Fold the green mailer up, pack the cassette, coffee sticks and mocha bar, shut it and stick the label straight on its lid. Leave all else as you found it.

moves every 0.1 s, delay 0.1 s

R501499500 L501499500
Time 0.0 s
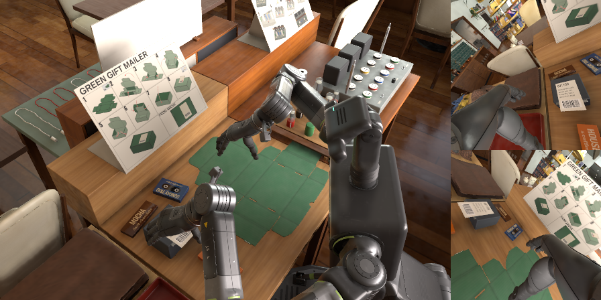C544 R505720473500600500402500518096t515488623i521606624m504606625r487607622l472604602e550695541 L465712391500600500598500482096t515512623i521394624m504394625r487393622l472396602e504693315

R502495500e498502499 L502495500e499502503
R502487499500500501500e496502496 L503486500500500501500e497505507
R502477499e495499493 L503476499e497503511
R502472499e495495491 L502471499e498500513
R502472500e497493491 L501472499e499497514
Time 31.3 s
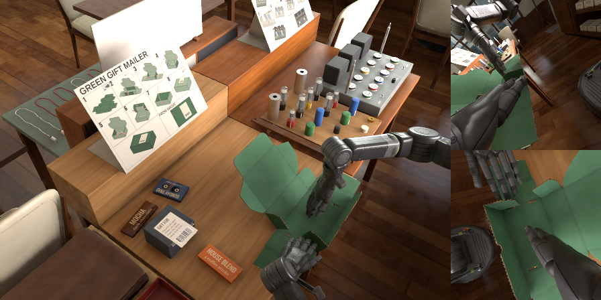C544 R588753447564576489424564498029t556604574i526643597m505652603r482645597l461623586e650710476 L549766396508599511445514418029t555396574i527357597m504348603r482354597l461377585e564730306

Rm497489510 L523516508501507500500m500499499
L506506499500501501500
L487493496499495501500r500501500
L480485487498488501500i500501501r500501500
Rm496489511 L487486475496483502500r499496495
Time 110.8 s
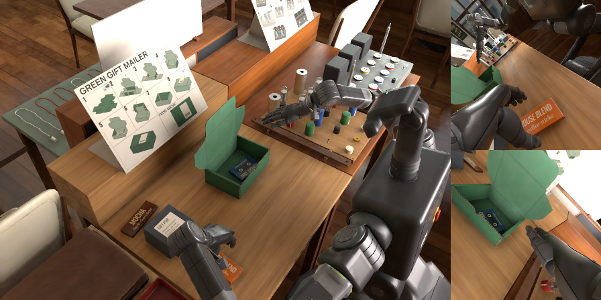C544 R555742524500600500406500535029t556604574i526643596m504653602r483645598l460622585e644724546 L492752401501600500435501424080t515501624i521406626m504406625r487406621l472404607e515713322

hold
hold
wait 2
L502498501
L502498502
hold
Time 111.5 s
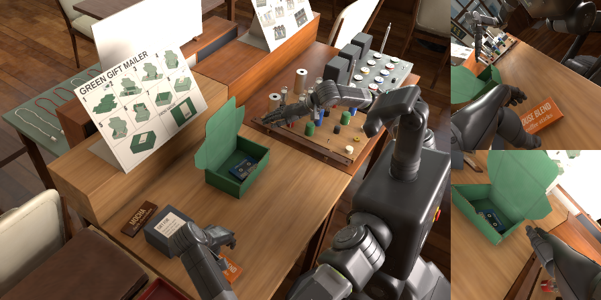C544 R555741524500600500406500535029t556604574i526643596m504653602r483645598l460622585e644724546 L492753401500600500435500424080t515501624i521406626m504406625r487406621l472404607e516713322

hold
hold
L501514500
L501529501
L501536502
L501528501
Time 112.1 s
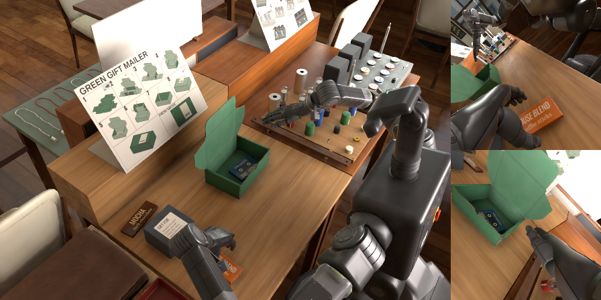C544 R555741524500600500406500535029t556604574i526643596m504653602r483645598l460622585e644724546 L492758401500600500435500424080t515501624i521406626m504406625r487406621l472404607e516714322

L501516500
hold
hold
hold
Lt500497500i500501499m500503500r500504500l500502501
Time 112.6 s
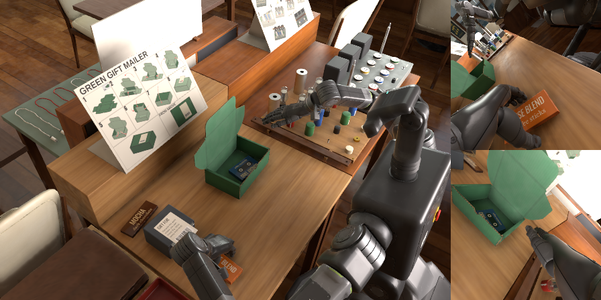C544 R555741524500600500406500535029t556604574i526643596m504653602r483645598l460622585e644724546 L492766402500600500435500424080t515501624i521406626m504406625r487406621l472404607e516716322

Lt500495500i500503499m500505500r500506500l500504501
Li500504500r500506500l500504502
Lt499495500i500506500m500505500r500506500l500503501
Lt499495500i500506500m500505500r500505500l500507501
Lt500495500i500505500m500505500r500505500l500508501
Lt500496500i500506500m500505500r500505500l500506500
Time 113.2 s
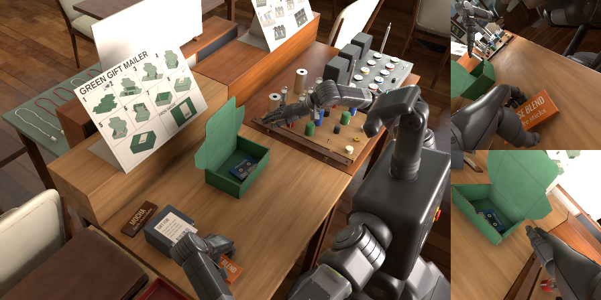C544 R555742524500600500406500535029t556604574i526643596m504653602r483645598l460622585e644724546 L492766402500600500435500424067t515494624i521412625m504412625r487414621l472411609e516716322

Lt500496500i500506500m500505500r500505500l500505500
Lt500496500i500505500m500505500r500505500l500505500
Lt500496500i500505500m499505500r500505500l500506500
Lt500496500i500505500m499505500r500505500l500506500
Lt500501500i500505500m500505500r500499500l500505500
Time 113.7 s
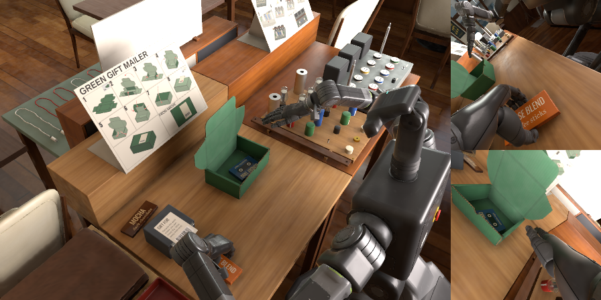C544 R555741524500600500406500535029t556604574i526643596m504653602r483645598l460622585e644724546 L492766402500600500435500424055t515489624i521420625m504419625r487421621l472421609e516716322

Li500499500m500505500l500505500
L501499500t500495500i500501500m500499500r500501500l500499500
Lt501487499i500503500m500499500r500501500l500498500
Lt501482498i500507499m500501499r500502500
Li500508499m500504499r500502500
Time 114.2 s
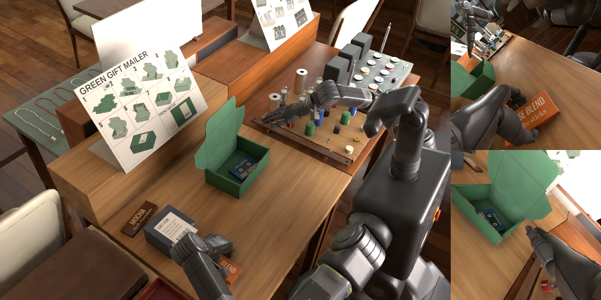C544 R555741524500600500406500535029t556604574i526643596m504653602r483645598l460622585e644724546 L492766402500600500435500424052t515488624i521421625m504421625r487422621l472424609e516716322

Li500510499m500506499l500502500
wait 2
L501486500
L501472500e499491499
L501453500
L502443501500499500500
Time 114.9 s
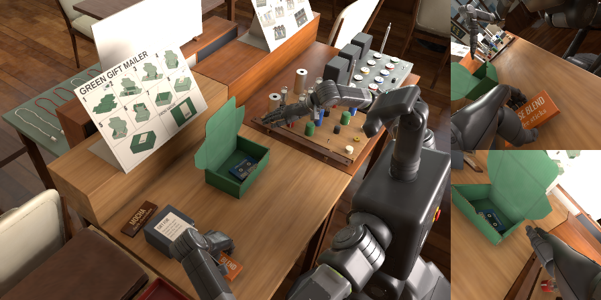C544 R555742524500600500406500535029t556604574i526643596m504653602r483645598l460622585e644724546 L492759402500600500435500424051t516488624i521422625m504422625r487422622l472426609e516715322

L503442507500496500500
L505451517500491500500
L508467534500483500500t499485499r500503500
L511480549500475500500
L513492560500469500500
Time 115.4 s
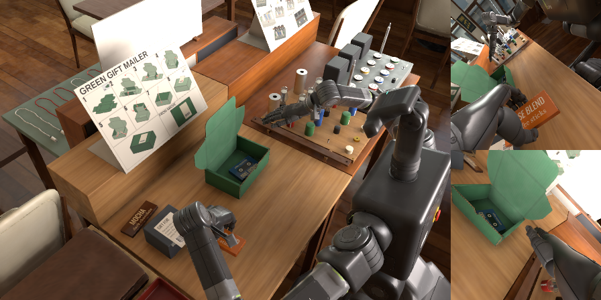C544 R555741524500600500406500535029t556604574i526643596m504653602r483645598l460622585e644724546 L494737410500600500448500415051t515488624i521422625m504422625r487423622l472426609e512713326

L515496565500466500500
L516499568501465500500
L516499569501465500500
L516500569501465500500
L516500569501464501500e480504570
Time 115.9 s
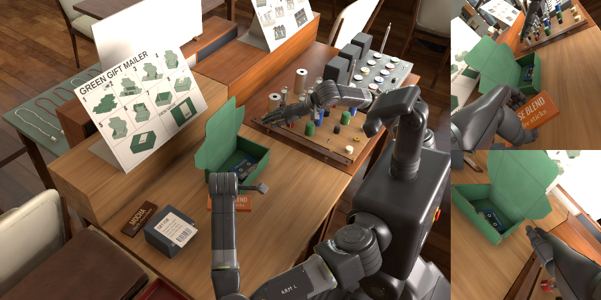C544 R555741524500600500406500535029t556604574i526643596m504653602r483645598l460622585e644724546 L500736441501600499501499400051t515488625i521422625m504422625r487423622l472426609e502720344

L515500569501464501500e484500577
L515499568501465501500
L515500568500465501500
L515500568500464501500
L515501567500465501500
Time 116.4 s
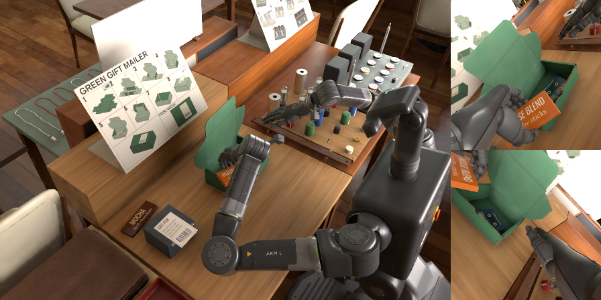C544 R555742524500600500406500535029t556604574i526643596m504653602r483645598l460622585e644724546 L506736474501600500556499417051t515488625i521422625m504422625r487423622l472426609e495720381

L513504563500467501500
L507516547500476501500
L500527528500486501500
L497525511500494501500
hold
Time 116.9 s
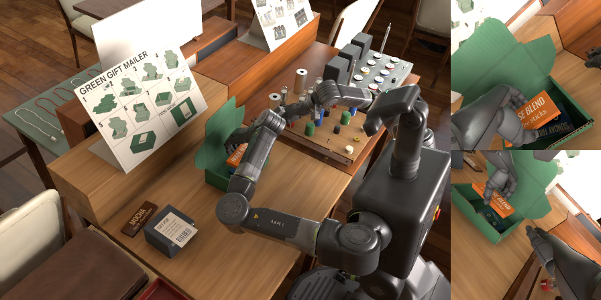C544 R555742525500600500406500535029t556604574i526643596m504653602r483645598l460622585e644724546 L510743498500600500584500446051t515488625i521422625m504422625r487423622l472426609e503719413

hold
hold
hold
hold
hold
L499500497
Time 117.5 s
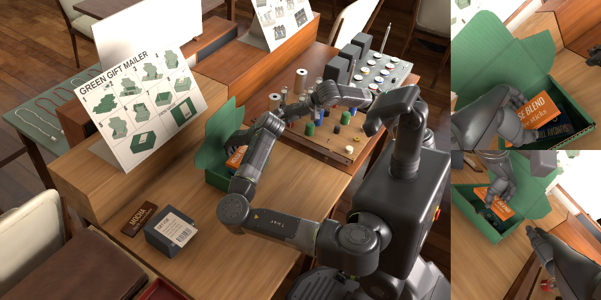C544 R555742525500600500406500535029t556604574i526643596m504653602r483645598l460622585e644724546 L510745498500600500584500446051t515488625i521422625m504422625r487423622l472426609e504721414

hold
hold
hold
L499511499e500504497
L498525499e500511495
L497534499e501516493
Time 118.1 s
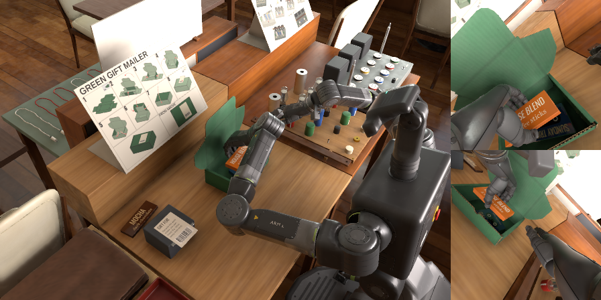C544 R555741525500600500406500535029t556604574i526643596m504653602r483645598l460622585e644724546 L509746498500600500584500446051t515488625i521422625m504422625r487423622l472426609e504721413

L498532499e502517494
L499525499e502513495
L500518499
L500509499
hold
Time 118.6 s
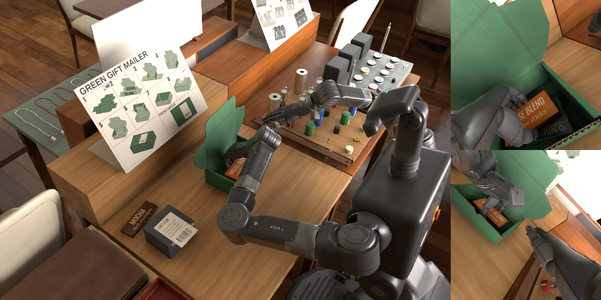C544 R555742525500600500406500535029t556604574i526643596m504653602r483645598l460622585e644724546 L508760498500600500584500446051t515488625i521422625m504422625r487423622l472426609e504728411

hold
Lt500488499i500506499m500503500
Lt500496500i500502500m500501500r500501500
Lt500501500i500499500m500499500r500499500l500499500
Lt500501500i500499500m500499500r500498500l500498500
Lt500502500i500498500m500498500r500498500l500497500
Lt500502500i500498500m500497500r500497500l500497500
Lt500505500i500493500m500494500r500493500l500493500
Lt500508500i500491500m500492500r500490500l501488500
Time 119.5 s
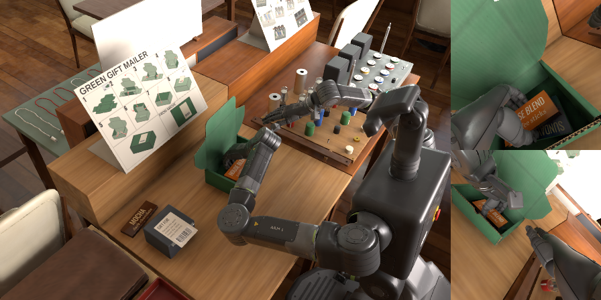C544 R555742525500600500406500535029t556604574i526643596m504653602r483645598l460622585e644724546 L508761498500600500584500446056t515491625i521419626m504419625r487420622l472423609e504728411

Lt500509500i500493500m500493500l501490500
Lt500507499
Lt500500499
Lt500498500l500498500
Lt500496500
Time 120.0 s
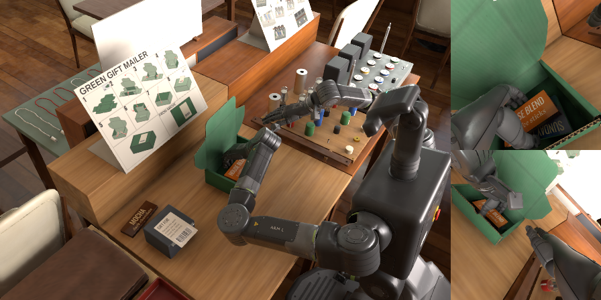C544 R555742525500600500406500535029t556604574i526643596m504653602r483645598l460622585e644724546 L508761498500600500584500446072t515499624i521411626m504411625r487411622l473411609e504728411

Ll499498499
hold
hold
Lt500505500i500494500m500494500r500495500l500493497
Lt500511500i500489500m500489500r500489500l500490496
Lt500512500i500489500m500489500r500489500
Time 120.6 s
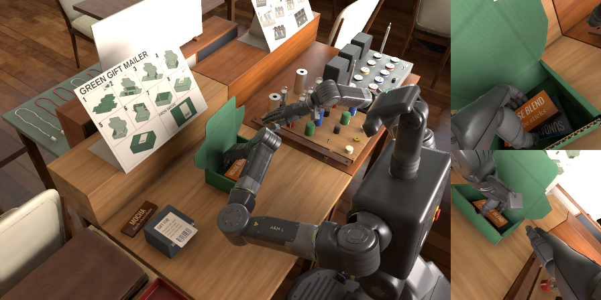C544 R555742525500600500406500535029t556604574i526643596m504653602r483645598l460622585e644724546 L508761498500600500584500446071t515496624i521410626m504410625r487409622l473412609e504728411

hold
Ll499493497
hold
hold
hold
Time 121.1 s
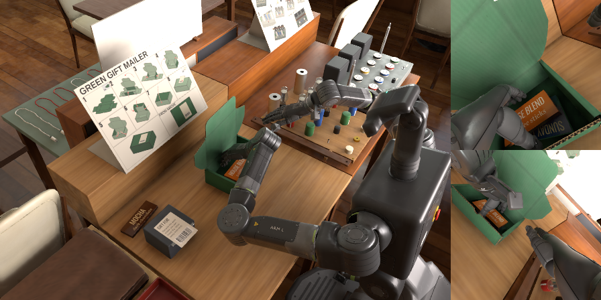C544 R555742525500600500406500535029t556604574i526643596m504653602r483645598l460622585e644724546 L508761498500600500584500446094t515508624i521399626m503399625r487399622l473401605e504728411

L500500498
L499502497
L499504496
L499505497
L500505498
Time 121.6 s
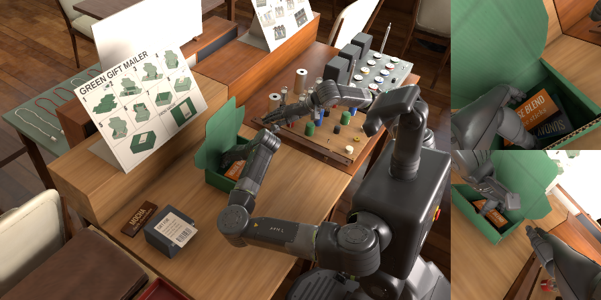C544 R555742525500600500406500535029t556604574i526643596m504653602r483645598l460622585e644724546 L508762498500600500584500446094t515508624i521399626m503399625r487399622l472399604e504729410

L500505499
hold
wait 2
L500499499t500496500i500502500m501503500r501502500l500502501
L500499500t500494500i500504500m501505500r501504500l500504502
L499499501i500504500
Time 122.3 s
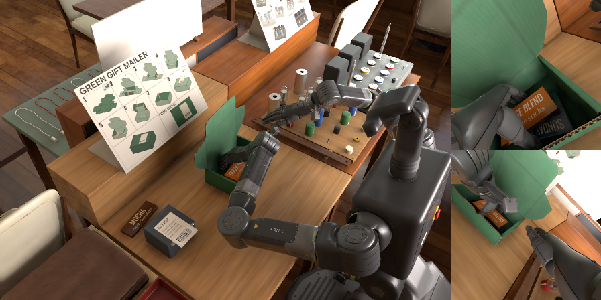C544 R555742525500600500406500535029t556604574i526643596m504653602r483645598l460622585e644724546 L508764498500600500584500446092t515507624i521400626m504400625r487399622l472399604e504730410

L499499502t500501500i500503500m500504500r500504500
L499499502t500498501i500499500m499500500r500505500l500503502
L499498502t500492501i500501500m500501500r500503500l500502501
L499498502t500486501i500504501m500502500r500504500l500504502
Lt501484501i500507501m500504500
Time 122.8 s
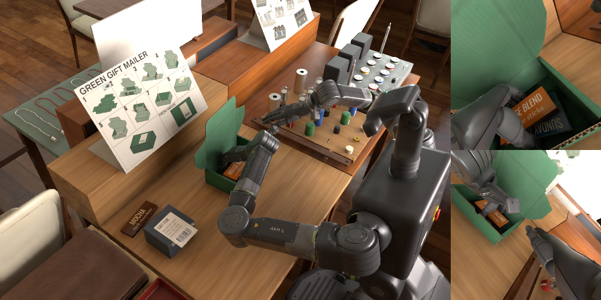C544 R555742525500600500406500535029t556604574i526643596m504653602r483645598l460622585e644724546 L507764499500600500584500446083t515502625i521403626m504404625r488406622l472405607e505730410

L500499500t501488500i500506501
Lt500490500i500505500m500504500r500501500l500502501
Lt499494500i500502500m500503500
L500499499t499497499i500500499r500501500l500502501
Lt499500499i500499499m500502500
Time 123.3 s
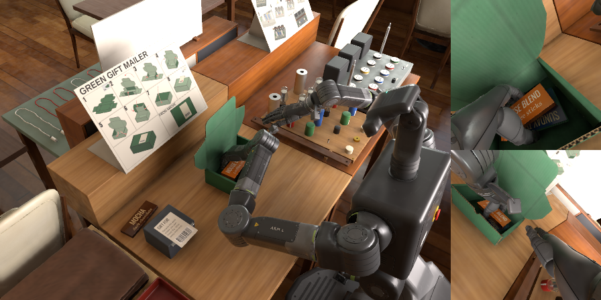C544 R555742525500600500406500535029t556604574i526643596m504653602r483645598l460622585e644724546 L507764499500600500584500446068t516492625i521410627m504407625r487405622l472408608e505730411

Lt499500500i500499500m500501500r500501500
Lt500499501i500500501m500499500r501500500l500499500
Lt501500501i500500501r500499500l500498499
Lt501501500i500499500m500498500r500498500l500497499
Lt500502500i500498500m500497500r500497500l500496498
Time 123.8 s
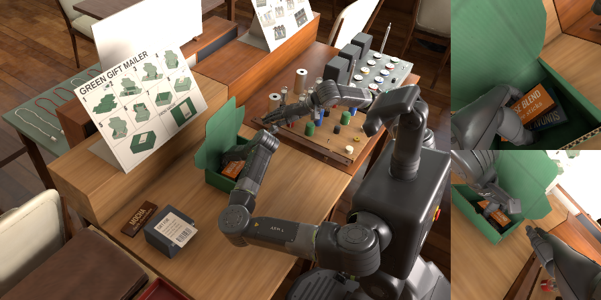C544 R555742524500600500406500535029t556604574i526643596m504653602r483645598l460622585e644724546 L507764499500600500584500446070t516494626i521409627m504407625r488404622l473410609e505730411

Lt500503500i500497500m500496500r500496500l499495498
Lt500503500i500497500m500494500l500495498
Li500499500r500499500
Li500501500m500496499
hold
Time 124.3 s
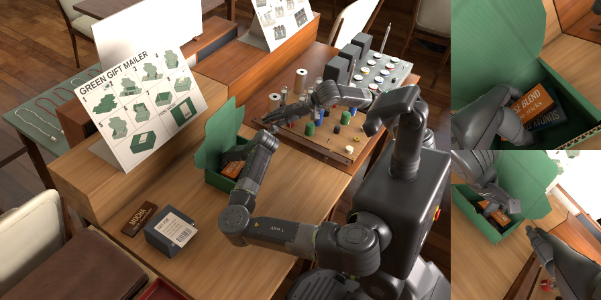C544 R555742525500600500406500535029t556604574i526643596m504653602r483645598l460622585e644724546 L507764499500600500584500446078t516497625i521406627m504401626r487400622l472404606e505730411

hold
Lm500499500
hold
Lm500500501
L500492499m500501500
L500481499
L500470499t500504500i500498500m500501500l500498499
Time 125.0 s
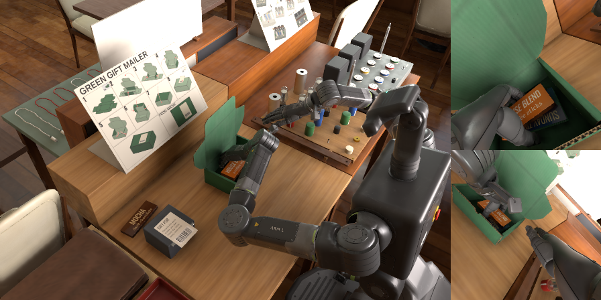C544 R555742525500600500406500535029t556604574i526643596m504653602r483645598l460622585e644724546 L507763499500600500584500446078t516497625i521407627m504400625r487401622l472403606e505730411

L500466499m500501500
L501473499
L501484499t499502499i500498499
Lt499503499i500497499
Lt499503499
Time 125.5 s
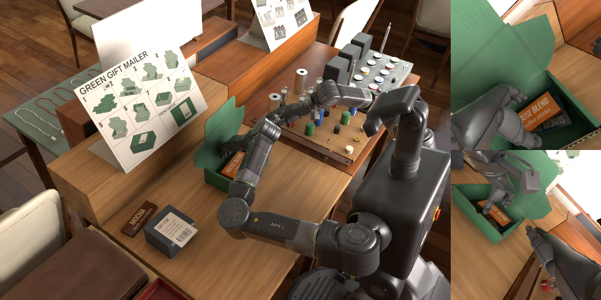C544 R555742525500600500406500535029t556604574i526643596m504653602r483645598l460622585e644724546 L507752499500600500584500446083t516501625i521405626m504401625r487401622l473402606e504724413

Lt500503500
L501495498t500498500i500501500m500503500r500503500l500503501
L504476494t500495500i500504500m500505500r500505500l500504502e497486501
L506457487t500496500m500505500r500505500e494477500
L496456474501499500500t500496500i500503500m500505500r500505500e489478487
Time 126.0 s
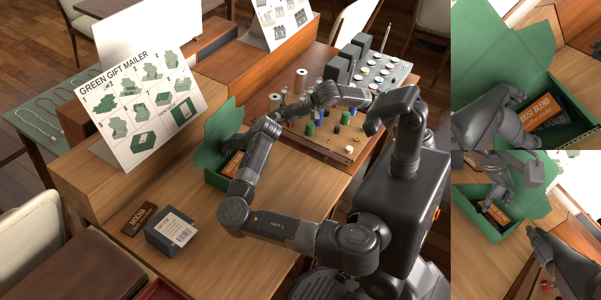C544 R555742525500600500406500535029t556604574i526643596m504653602r483645598l460622585e644724546 L508747499500600500584500446080t515500625i521405626m504405625r487404622l473407608e504723413

L483470461t499500500i500499500m500501500
L468485450500498500500t500495500i500501500m500501500
L462492444t500499500m500501500
L459497442499498499500t500498500i500501500
L459497443t500493500i500503500m500503500e490500439
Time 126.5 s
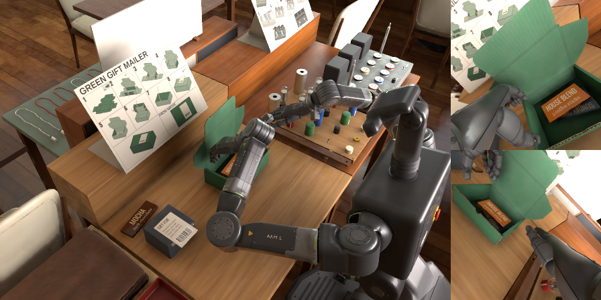C544 R555742524500600500406500535029t556604574i526643596m504653602r483645598l460622585e644724546 L497736478500600501585501448074t515497625i521407626m504408625r488408622l473407608e497718398

L458497447t499500500i500499500m500501500e494498442
L456496455500499500500t500495500i500502500m500502500e497497449
L450497474t500504500i500501500m500499500e499498470
L444498494e499496492
L440499514e499494514
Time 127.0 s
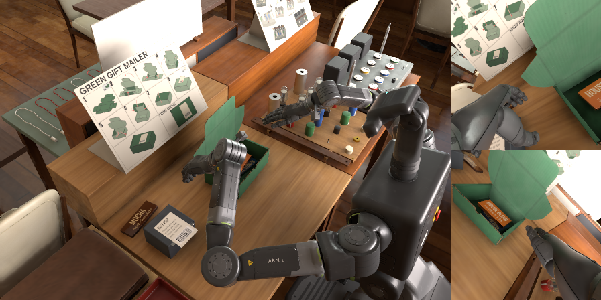C544 R555741524500600500406500535029t556604574i526643596m504653602r483645598l460622585e644724546 L475735458501600500586500449070t515495625i521409626m504410625r488408622l473407608e494718373

L438499523500499501500
L438499525
L440500519
L444501502
L450502482501499501500
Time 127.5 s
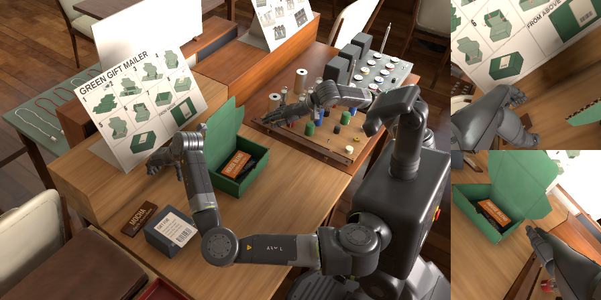C544 R555742524500600500406500535029t556604574i526643596m504653602r483645598l460622585e644724546 L446736467501600500587499450073t515497625i521409626m504409625r488408622l473407608e494714384

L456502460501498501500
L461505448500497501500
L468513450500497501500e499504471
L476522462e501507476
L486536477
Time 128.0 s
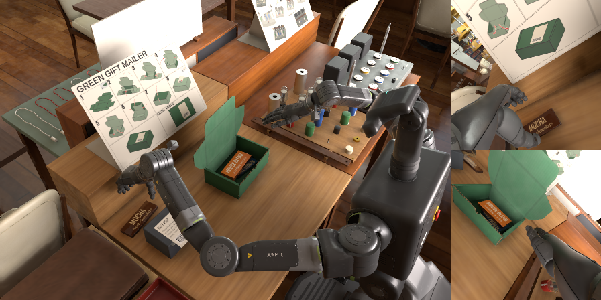C544 R555741524500600500406500535029t556604574i526643596m504653602r483645598l460622585e644724546 L427739448500600500588500453073t515497625i521409626m504409625r488408622l473407608e494714378

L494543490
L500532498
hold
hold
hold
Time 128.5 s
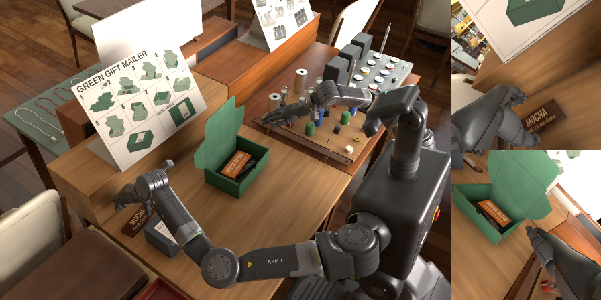C544 R555742524500600500406500535029t556604574i526643596m504653602r483645598l460622585e644724546 L424753444500600500588500453073t515497625i521409626m504409625r488408622l473407608e495720373

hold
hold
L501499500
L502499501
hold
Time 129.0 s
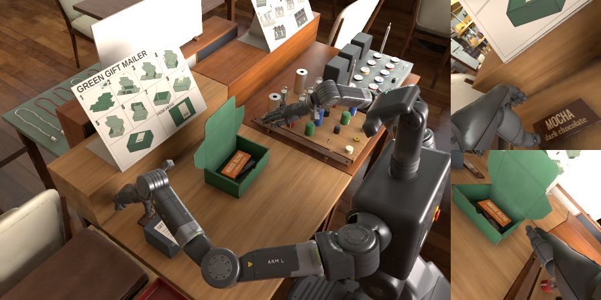C544 R555742524500600500406500535029t556604574i526643596m504653602r483645598l460622585e644724546 L424753444500600500588500453073t515497625i521409626m504409625r488408622l473407608e495720373

hold
hold
L516500511500501500500t500499500i500501500m500503500r500503500l500502501
L531502522500503500500i500499500m500501500l500503501
L541503530500504500500t500494500i500502500m500502500
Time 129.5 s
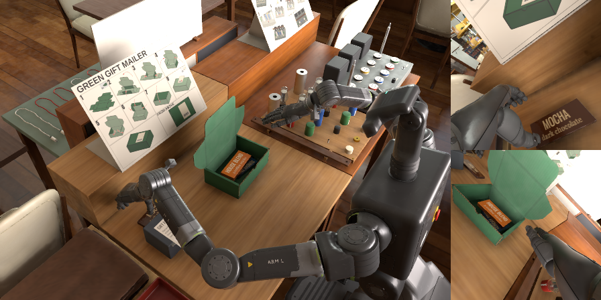C544 R555741524500600500406500535029t556604574i526643596m504653602r483645598l460622585e644724546 L427753446500600500588500453072t515497625i521410626m504410625r488410622l473408608e495720373

L540505528500504500500t500501500i500499500
L529514521t500496500i500502500m500502500
L518524512500502500500t500501500i500501500m500501500e503510502
L506528504t500498500i500501500e503510499
L502524500t500492500i500503500m500502500
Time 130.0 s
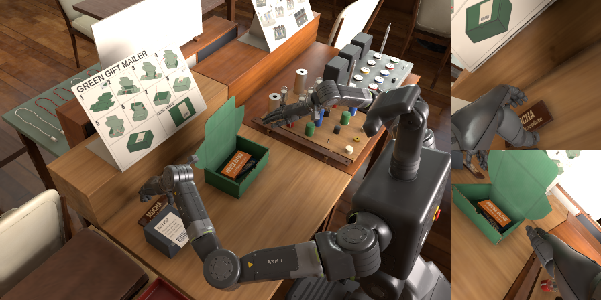C544 R555741524500600500406500535029t556604574i526643596m504653602r483645598l460622585e644724546 L441760457500600500586500448067t515494625i521411626m504412625r488411622l473410609e496725374

L500515499t500501500i500499500m500501500
L501505499i500501500m500499500
hold
Lt500504499
Lt500502499
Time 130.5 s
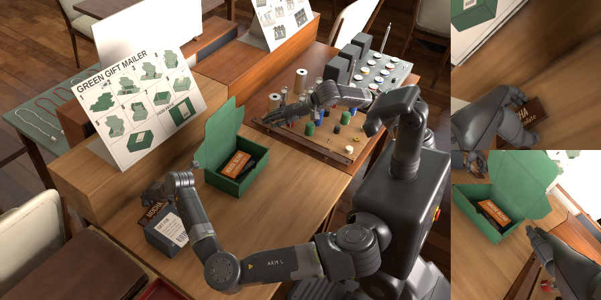C544 R555741524500600500406500535029t556604574i526643596m504653602r483645598l460622585e644724546 L441766457500600500586500448067t515494625i521412626m504412625r488411622l473410609e497727373

Lt500497500i500503500m500505501r500505500l500506500
Lt500494500m500505500
Lt500494500i500503500r500505500l500506500
Lt500495500i500504500m500505500r500505500l500506500
Lt500495500m500505500r500505500l500506500
